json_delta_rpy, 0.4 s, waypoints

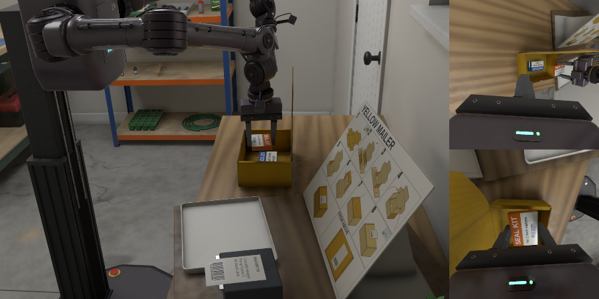R 554 -76 131, -1 5 -100, -99 -13 0, 55. L 579 215 250, 19 -49 -85, -10 -87 49, 0. Base. Camera 640 -1331 728, -14 89 -44, 99 12 -5

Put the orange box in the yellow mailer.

{"right": {"position": {"x": 11.5, "y": 72.1, "z": -9.6}, "rotation": {"roll": 0.2, "pitch": -0.3, "yaw": -5.9}, "grip": 0.46}, "left": {"position": {"x": -0.3, "y": 0.5, "z": -0.7}}}
